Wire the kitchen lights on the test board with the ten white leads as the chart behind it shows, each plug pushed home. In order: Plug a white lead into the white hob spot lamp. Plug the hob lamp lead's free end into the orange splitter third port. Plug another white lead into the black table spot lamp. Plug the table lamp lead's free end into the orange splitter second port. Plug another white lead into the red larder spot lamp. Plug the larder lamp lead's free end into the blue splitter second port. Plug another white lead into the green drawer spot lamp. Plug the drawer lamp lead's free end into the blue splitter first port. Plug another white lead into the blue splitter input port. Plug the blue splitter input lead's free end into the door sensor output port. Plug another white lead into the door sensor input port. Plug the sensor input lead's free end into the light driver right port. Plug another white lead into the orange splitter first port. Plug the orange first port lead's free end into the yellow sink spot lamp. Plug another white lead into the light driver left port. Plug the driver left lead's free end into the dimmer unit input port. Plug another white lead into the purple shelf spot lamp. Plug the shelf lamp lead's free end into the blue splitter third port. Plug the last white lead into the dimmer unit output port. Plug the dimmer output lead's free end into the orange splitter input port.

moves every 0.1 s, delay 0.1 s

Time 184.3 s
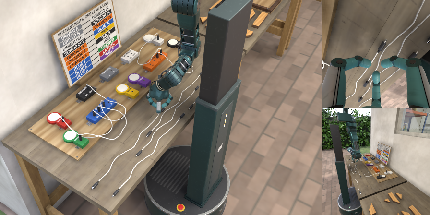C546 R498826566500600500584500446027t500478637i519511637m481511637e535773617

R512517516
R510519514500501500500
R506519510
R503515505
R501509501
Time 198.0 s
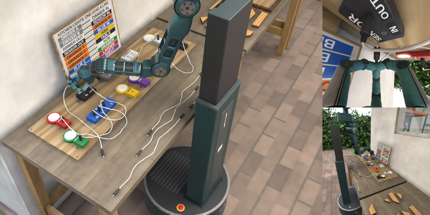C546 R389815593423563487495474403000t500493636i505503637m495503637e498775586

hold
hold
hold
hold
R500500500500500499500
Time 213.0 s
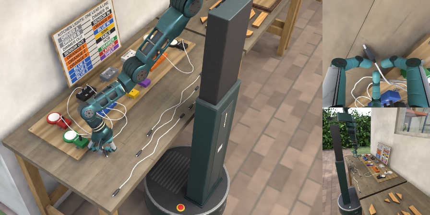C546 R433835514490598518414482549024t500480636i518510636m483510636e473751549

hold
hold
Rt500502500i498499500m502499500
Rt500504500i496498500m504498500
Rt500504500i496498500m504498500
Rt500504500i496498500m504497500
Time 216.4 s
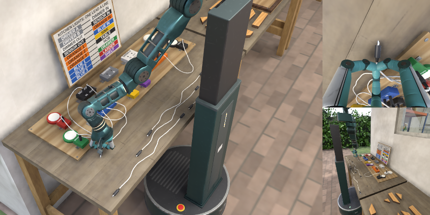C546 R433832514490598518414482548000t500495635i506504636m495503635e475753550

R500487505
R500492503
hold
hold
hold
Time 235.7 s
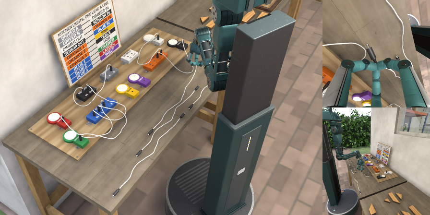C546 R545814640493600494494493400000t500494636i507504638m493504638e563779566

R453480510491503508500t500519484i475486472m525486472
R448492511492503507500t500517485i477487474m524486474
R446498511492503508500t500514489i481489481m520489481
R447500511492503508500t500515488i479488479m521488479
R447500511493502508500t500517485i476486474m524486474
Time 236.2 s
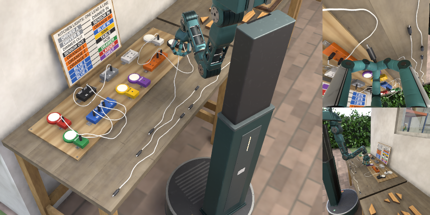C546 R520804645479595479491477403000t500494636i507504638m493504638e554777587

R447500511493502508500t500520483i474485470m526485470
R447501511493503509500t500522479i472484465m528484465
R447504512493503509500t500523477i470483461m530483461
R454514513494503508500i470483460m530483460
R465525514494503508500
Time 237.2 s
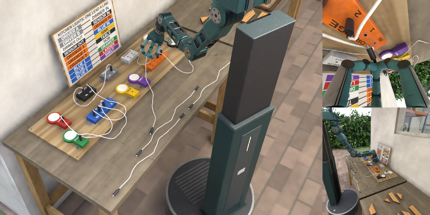C546 R480815655454580462492454412000t500495636i506504638m494504637e539767605

Rt500516487i478487477m522487477
Rt500513490i482489482m518489482
R501500501499499500500t500512491i483490484m517490484
R504501501499493501500i483490483
R507503501498488502500
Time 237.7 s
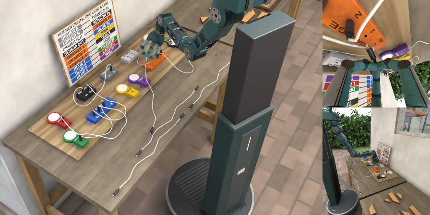C546 R480816655455580462493454412000t500494636i507504638m493504638e539767605

R508504501498485502500
R507504501498485502500
R507504500498485502500
R506504500498486501500
R502504498499492501500
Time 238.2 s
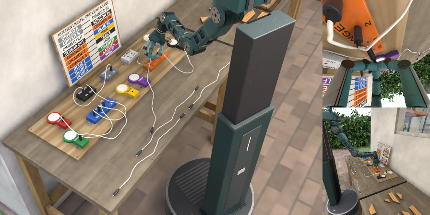C546 R484818655464577448517451415000t500494636i507504638m493504638e539763612

R498504497
R496504496500500500500
R496504496
R499503498502500499500
R501502500504500497500
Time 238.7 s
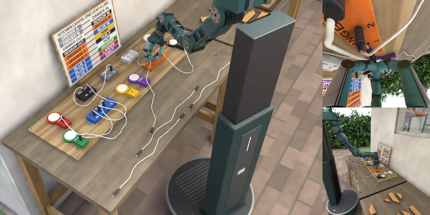C546 R484820653467576445524450417000t500494636i507504638m493504638e538762613

R502500502507500496500
R502499503509500495500
R502499504511500493500
R502500504512500492500t500514489i481489481m519489481
R503500505513500492500t500516487i478487477m522487477
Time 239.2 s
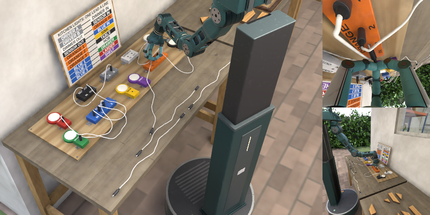C546 R485820655474586456520460410000t500494636i507504638m493504638e538765608

R503501505513500492500t500518484i476486473m524486473
R503502506513500492500t500520482i474485469m527485469
R504503506513500492500t500522479i472484464m528484465
R505505507513500492500t500524476i470483460m530483460
R505506507513500491500m530483461
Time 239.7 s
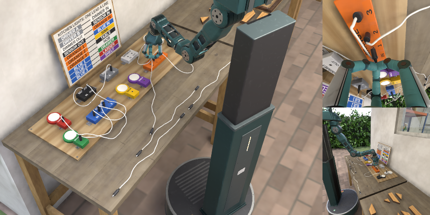C546 R486819657487597479516481403000t500495636i507504638m494504638e536768601

R505508507513500491500i470483461
R505509506511500492500
R505511503506500495500t500523477i470483462m530483462
R504513501
R504514500
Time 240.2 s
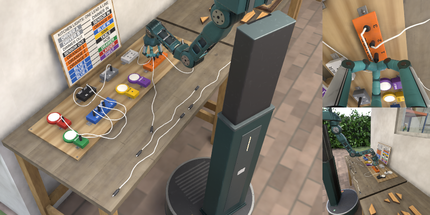C546 R487819661499600501515501401000t500495636i506504637m494504637e535769596

R504517499
R503523499
R503527499m530483463
R504525498i471483464
Rt500522478m529483465
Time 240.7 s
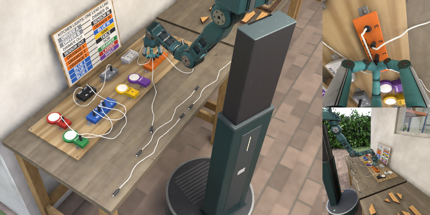C546 R487821661499600502515503401000t500495635i506503636m494504635e535769596

hold
Ri471483465
hold
R511513502
R513502502
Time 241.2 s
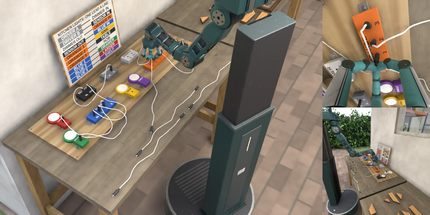C546 R486822661499600503515503401000t500495635i506503635m494504635e535769596

R510498502
R504499501i471483464
R501503500
R500508499
R500513499t500521480i472484467m528484468
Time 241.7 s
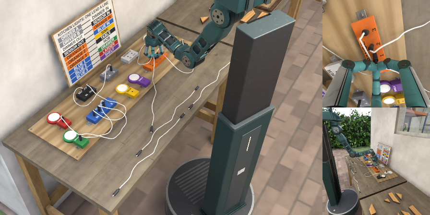C546 R489820661500600500515500401000t500496635i506503636m494503636e536770596

R499517500t500518483i475486473m525485473
R500515500t500515487i478487479m522487479
Rt500512490i482490484m518489484
Rt500511491i483490485m517490486
hold
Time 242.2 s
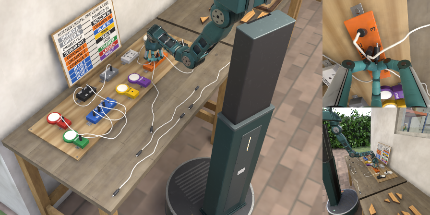C546 R489827661500600500515500401000t500495636i506504637m494504636e536770595

hold
R500494500
R500487501
R500484501
R500484500t500512490m518490485
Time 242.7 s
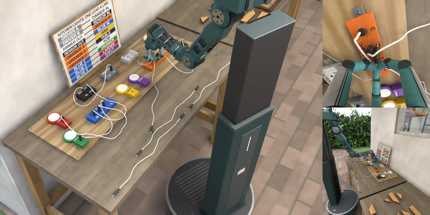C546 R489824661500600500515500401000t500495636i506504637m494504637e536770595

R500484500m517490485
R500484500
R500484500
R500485500
R500491500
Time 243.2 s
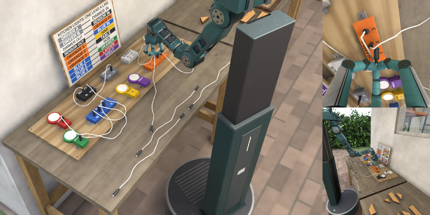C546 R489815661500600500515500401000t500495636i507504637m494504637e536770596

hold
hold
R496501498496500505500
R492501495492500511500
R491501494491500513500
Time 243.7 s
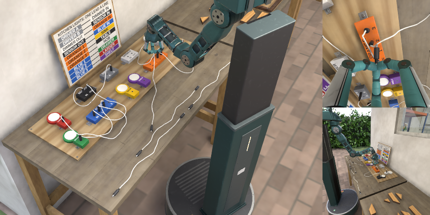C546 R488813660497600498515498401000t500495637i507504637m494504637e536769597

R491502494491500513500
R490502494491500513500
R491503494491500512500
R495505496494500507500
R498507499
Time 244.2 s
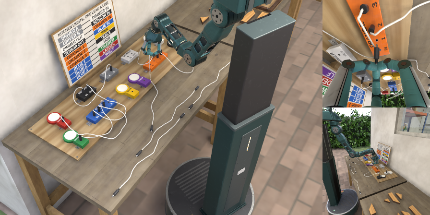C546 R482814657474595481517485403000t500495637i507504637m494504637e539770599

R500505500
R500502500
hold
hold
R502502502499500502500
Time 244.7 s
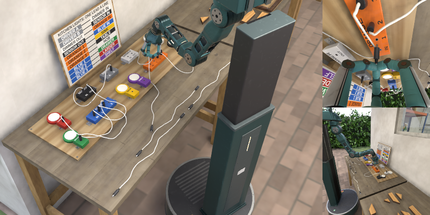C546 R482816656472594479517483403000t500495637i507504637m494504637e539770599

R504505504498500505500
R505506505497501505500
R505505505497501505500
R501505502498500503500
R498506498
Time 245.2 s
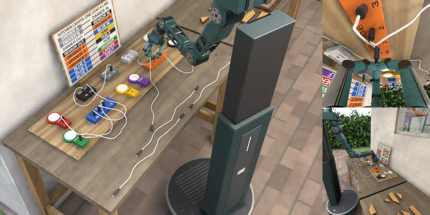C546 R484818658465590475518481404000t500495637i507504637m494504637e542770600

R495506497
R496506497
R499503499501500499500
R502501501502500498500
R503500501503500496500
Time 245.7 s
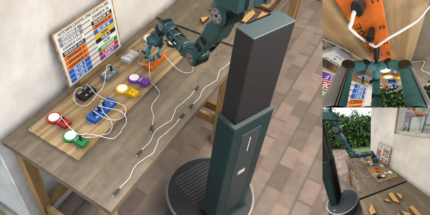C546 R483821657466591476518481403000t500495637i507504637m494504637e541770599

R502500501504500494500
R502500501505500493500
R503500502505500493500
R503501502505500493500
R503501503505500492500
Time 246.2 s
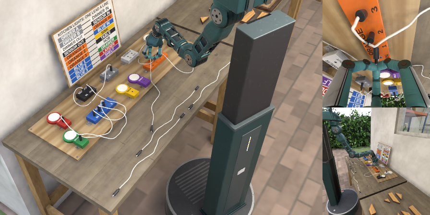C546 R484821658477596483516487402000t500495637i507504637m494504637e540770598

R503500503506500492500
R503500502506500492500
R504501502506500492500
R503501503506500492500
R503502503506500492500
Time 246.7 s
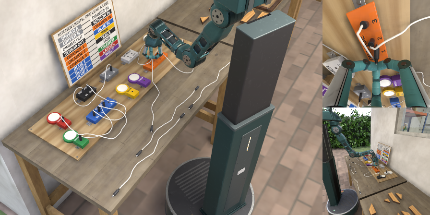C546 R487821660491599494515496401000t500495637i507504637m494504637e537770597

R504503502505500493500
R503503501503500496500
R502503500
hold
R501503500
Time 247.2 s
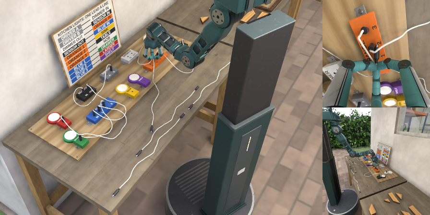C546 R488823661500600500514500401000t500495637i507504637m494504637e536770595

R500508500
R500512500
R500509500
hold
hold
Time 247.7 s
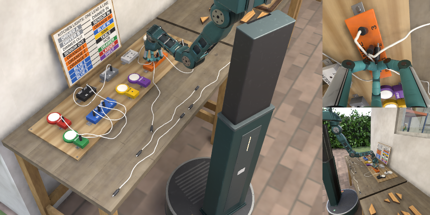C546 R488827661499600500514500401000t500495637i507504637m494504637e536770595

Ri482490483m518490484
R500499499t500513489i481489482m519489483
R498492497t500514488i480489481m520489482
R497485495500499501500m520488481
R496482493498498506500t500515487i479488479m521488480
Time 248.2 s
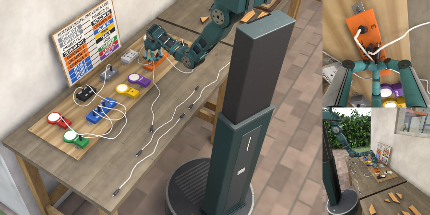C546 R488824660499600500515501401000t500495636i507504637m494504637e536770595

R496482491497497512500t500513489i481489482m519489483
R497483491497496516500t500512490i483490484m517490485
R497486492496495517500
R498490493496495517500t500514488i480488481m520488481
R498495495496495517500t500512490i483490484m517490485
